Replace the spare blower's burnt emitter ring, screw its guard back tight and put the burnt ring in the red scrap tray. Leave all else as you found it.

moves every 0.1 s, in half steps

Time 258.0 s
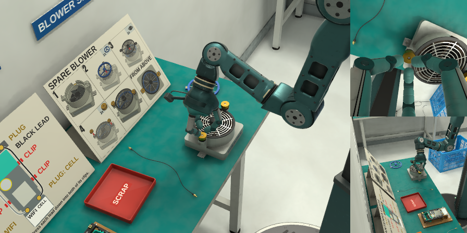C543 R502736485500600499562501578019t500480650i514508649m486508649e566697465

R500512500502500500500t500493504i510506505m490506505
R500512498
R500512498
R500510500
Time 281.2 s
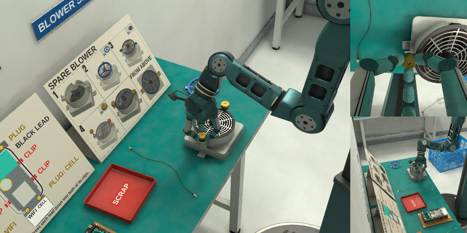C543 R502740485500600501581500558020t500482652i516509652m485509652e571697461

R500500500500444500500
R500500500500452500500
R500500500500476500500
hold
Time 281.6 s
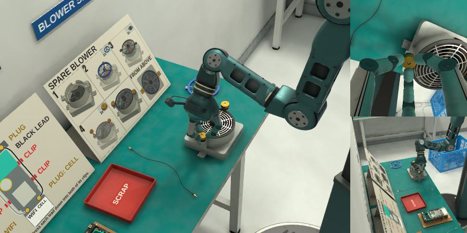C543 R502740485499600501563500578020t500482652i516509652m485509652e568697464

hold
R500500500500500500500
hold
R500498500
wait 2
R500498500
R500498500t500505498i494496497m506497497
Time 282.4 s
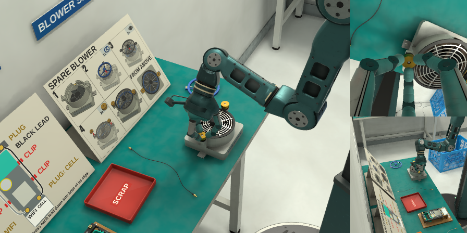C543 R502739485499600501563500578016t500484652i514508651m486508652e567697464

hold
Rt500501500i495497498m504497498
Rt500501499i494497497m506497497
Rt500502499i493496497m507496497
Rt500503499i492495496m508496496
Rt500504498i491495495m509495495
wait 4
R500506500
hold
R500508500
hold
R500510500
hold
hold
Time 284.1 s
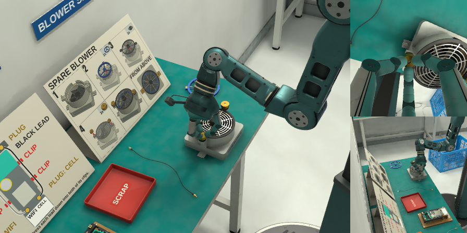C543 R502739485499600501562500578011t500488650i513508651m488507651e567697464

R498500500t500503499i492495496m508496496
Rt500498500i497498498m502499498
Rt500491502i504502501m495503501
Rt500489503i507504502m492504502
